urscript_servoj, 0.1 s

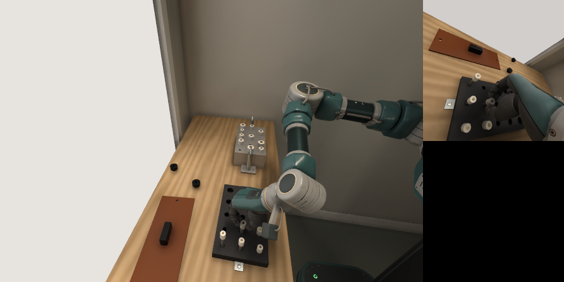R joints 97 11 -101 96 -119 95 -67, 550 66 923, 0 -1 -100, 89 -46 0, 16, tips 15 29 125, 23 60 126, 6 61 125, -10 40 66, -21 39 60. Torso joints 640. Base. Camera 583 391 1439, 13 -80 -59, -99 -15 -1
servoj([1.6850, 0.1872, -1.7618, 1.6760, -2.0742, 1.6509, -1.1713])
rq_move(213)
set_thumb([0.015, 0.029, 0.125])
set_index([0.023, 0.060, 0.126])
set_middle([0.006, 0.061, 0.125])
set_ring([-0.010, 0.040, 0.066])
set_little([-0.021, 0.039, 0.060])
set_torso([0.640])
set_base([0.000, 0.000, 0.0000])

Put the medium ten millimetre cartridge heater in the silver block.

servoj([1.6823, 0.1863, -1.7642, 1.6772, -2.0770, 1.6494, -1.1673])
rq_move(255)
set_thumb([0.015, 0.035, 0.125])
set_index([0.023, 0.054, 0.126])
set_middle([0.006, 0.056, 0.125])
set_ring([-0.010, 0.040, 0.065])
